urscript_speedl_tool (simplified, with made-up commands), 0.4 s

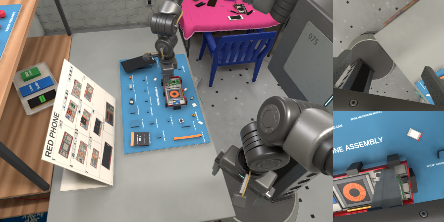R 2 788 762, 0 100 0, -15 0 99, 0. L 178 592 206, 0 100 0, -76 0 65, 110. Base. Camera 836, 0 80 60, 100 0 0

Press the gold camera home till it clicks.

right: speedl(in_tool([-0.001, 0.000, 0.019, 0.00, 0.00, 0.00]), a=5)
right: rq_move(255)
left: speedl(in_tool([0.000, 0.000, 0.000, 0.00, 0.00, 0.00]), a=5)
left: rq_move(0)
set_base([0.000, 0.000, 0.000])
